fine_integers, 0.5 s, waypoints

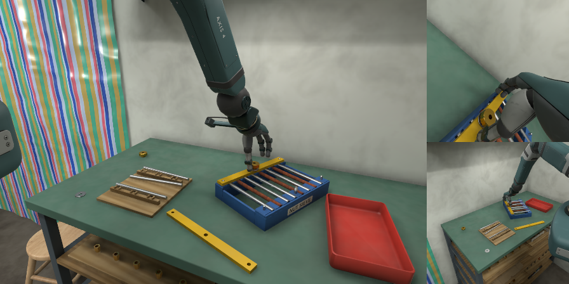R 587 -397 75, 3 -14 -99, 85 -51 10, 81, tips 15 -1 124, 24 95 125, 6 95 125. Base. Camera -112 -331 393, 93 8 -36, 9 -100 0
58695,-39746,7505,26206,14712,-595,8066,1500,-94,12419,2360,9459,12526,617,9485,12508,0,0,0

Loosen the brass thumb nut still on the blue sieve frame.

58956,-39990,7584,27347,13610,339,8178,1499,-96,12415,2346,9561,12485,573,9496,12501,5,0,5
